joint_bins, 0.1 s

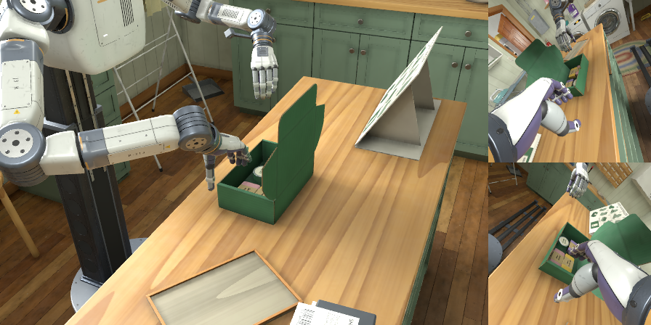R joints 43 46 -56 100 90 -62 -49, 482 -122 944, 0 9 -100, 7 99 9, 90, tips 15 -6 125, 21 99 126, 4 100 125, -13 100 121, -28 99 105. L joints -20 56 8 118 94 -59 -56, 384 287 953, 10 -20 -97, -43 87 -22, 48, tips 15 -15 124, 21 -78 125, 4 -78 125, -12 -79 121, -27 -81 109. Torso joints 801. Base. Camera 996 -985 1624, -39 74 -55, 89 45 -3

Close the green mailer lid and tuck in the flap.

128 128 128 128 128 128 128 237 128 128 128 127 129 128 128 123 128 128 127 128 128 128 128 128 128 128 127 128 128 127 126 128 128 128 128 128 128 128 128 128 128 128 128 128 128 128 128 128 128 128
